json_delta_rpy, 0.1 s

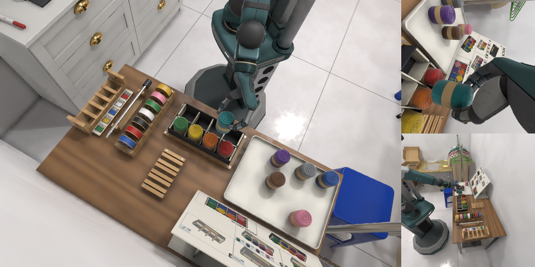R 345 431 974, 70 16 -69, -21 98 1, 44, tips 15 17 125, 21 76 125, 4 76 125. Base. Camera 589 676 1632, -21 -32 -92, -91 40 7

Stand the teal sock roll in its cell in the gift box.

{"arm": {"position": {"x": 11.7, "y": -21.1, "z": -0.2}, "rotation": {"roll": 0.0, "pitch": 0.0, "yaw": -2.5}, "grip": 0.30}}
